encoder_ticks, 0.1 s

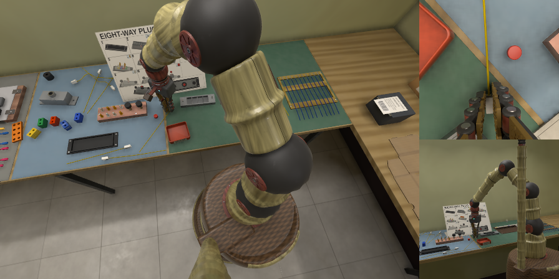R joints -10 7 31 97 0 44 67, 550 91 25, 1 0 -100, 84 54 1, 9. Torso joints 29. Base. Camera 30 163 736, 37 -20 -91, -47 -88 0
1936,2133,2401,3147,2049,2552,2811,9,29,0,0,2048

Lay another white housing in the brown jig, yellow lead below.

1935,2122,2393,3148,2049,2570,2812,7,29,0,0,2048
